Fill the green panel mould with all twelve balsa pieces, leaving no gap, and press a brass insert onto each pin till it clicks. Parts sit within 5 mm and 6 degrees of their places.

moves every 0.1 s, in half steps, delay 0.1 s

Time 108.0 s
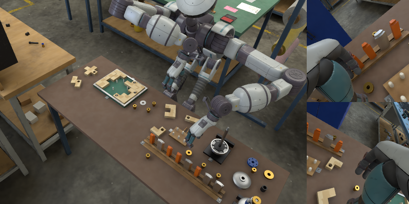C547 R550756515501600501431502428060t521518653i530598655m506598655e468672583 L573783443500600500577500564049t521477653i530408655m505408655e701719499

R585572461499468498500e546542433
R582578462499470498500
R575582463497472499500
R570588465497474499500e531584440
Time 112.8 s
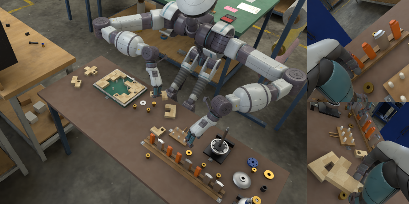C547 R515780533500600500529500404028t522531653i530579654m506578655e426731640 L573783443500600500577500564049t521477653i530408655m505408655e701719499

R372504561501462497500e487494652
R372506561502460499500e495494636
R369510560502460499500e503500618
R369514560502462499500e508506603
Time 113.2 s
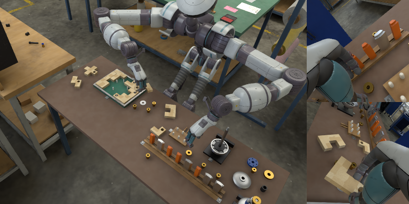C547 R490781545500600500553500415028t522531653i530579654m506578655e425730668 L573783443500600500577500564049t521477653i530408655m505408655e701719499

R371520560502462499500e510510587
R375526560502462499500e510510567
R388532553502466499500e509512548
R402536545502470499500e507510532
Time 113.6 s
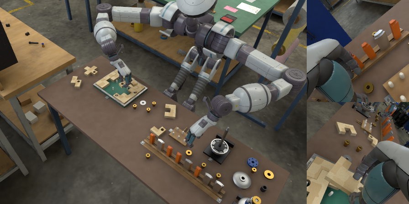C547 R465785556500600499573499431028t522531653i530579654m506578655e427733683 L573783443500600500577500564049t521477653i530408655m505408655e701719499

R424542536503476501500
R443544525503484501500
R469538515503490501500
R485526506
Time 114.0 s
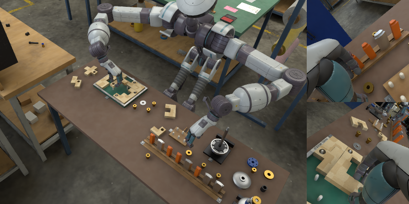C547 R453793562500600499581499441028t522531653i530579654m506578655e428735686 L573783443500600500577500564049t521477653i530408655m505408655e701719499

R496514502
R500506500
hold
hold
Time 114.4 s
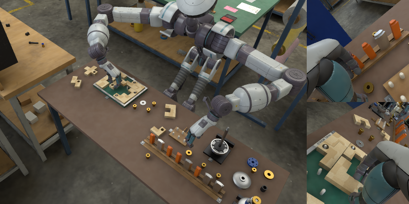C547 R453795562500600500581500441028t522531653i530579654m506578655e428736686 L573783443500600500577500564049t521477653i530408655m505408655e701719499

hold
R499506498501498502500
R499512498503498503500
R499516498
R500516500
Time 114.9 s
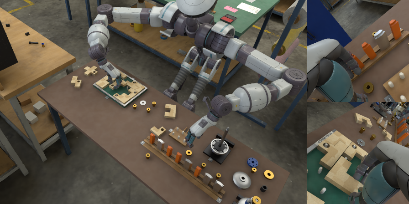C547 R452797562498600501582502442028t522531653i530579654m506578655e428736685 L573783443500600500577500564049t521477653i530408655m505408655e701719499

R501518502
R503520503
R503518503
R503516503
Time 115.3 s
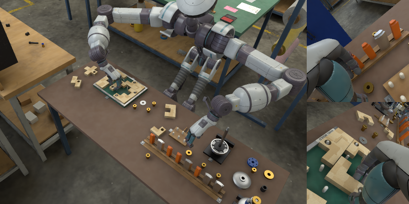C547 R453801562498600501581502442028t522531653i530579654m506578655e428737685 L573783443500600500577500564049t521477653i530408655m505408655e701719499

hold
hold
hold
R500500500t502518495i499490497m500493497
R500502500t500506499i500497499m500498499
